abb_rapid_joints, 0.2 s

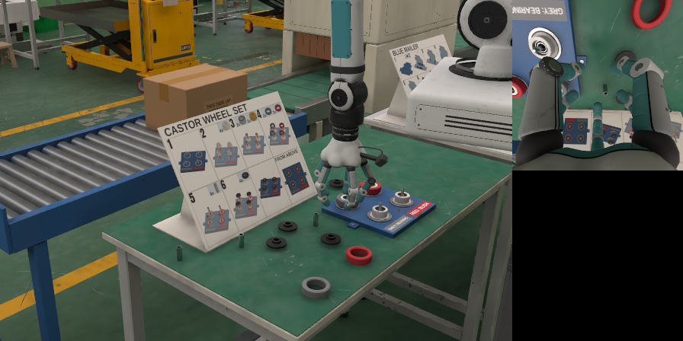R joints 9 48 137 3 -5 -34, 350 -47 92, 0 0 -100, 93 37 0, 69, tips 0 -43 147, 40 -13 146, 25 34 147, -25 35 147, -41 -13 146. Torso joints 876. Base. Camera -46 1240 722, 40 -83 -39, -90 -44 1
MoveAbsJ [9.2,48.1,136.9,2.9,-4.9,-33.9], vmax, fine, tool0;
g_MoveTo 69.3;
Set_thumb [0.0,-42.6,146.7];
Set_index [40.3,-13.2,146.2];
Set_middle [25.2,34.5,147.1];
Set_ring [-24.9,34.6,147.0];
Set_little [-40.6,-13.4,146.4];
Set_torso [876.0];
Set_base [0.0,0.0,0.0];

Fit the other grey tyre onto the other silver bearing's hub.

MoveAbsJ [-0.5,48.3,138.6,-0.5,-6.8,-20.9], vmax, fine, tool0;
g_MoveTo 69.5;
Set_thumb [0.0,-42.1,146.7];
Set_index [40.4,-13.2,146.1];
Set_middle [26.1,34.8,147.0];
Set_ring [-24.9,34.7,146.9];
Set_little [-40.7,-13.4,146.3];
Set_base [-0.1,0.2,0.0];
